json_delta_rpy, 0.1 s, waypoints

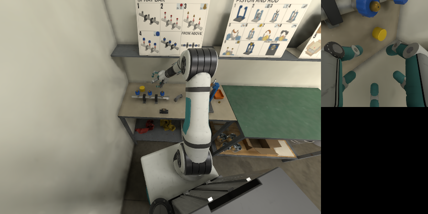R 736 -59 159, 54 44 -72, 83 -12 55, 80, tips 0 -48 147, 45 -15 147, 28 39 146, -28 39 147, -46 -15 147. Base. Camera 13 161 771, 57 -20 -80, -33 -94 0

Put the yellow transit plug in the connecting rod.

{"arm": {"position": {"x": 69.1, "y": 95.9, "z": -60.9}, "rotation": {"roll": -19.4, "pitch": 4.2, "yaw": 10.0}, "index": {"index_x": 0.3, "index_y": 0.0, "index_z": 0.1}, "middle": {"middle_x": -0.3, "middle_y": 0.6, "middle_z": 0.4}, "ring": {"ring_x": -0.2, "ring_y": 0.2, "ring_z": 0.1}, "little": {"little_x": 0.1, "little_y": 0.1, "little_z": 0.1}}, "base": {"forward": 0.2, "left": -0.9, "turn_left": 0.0}}
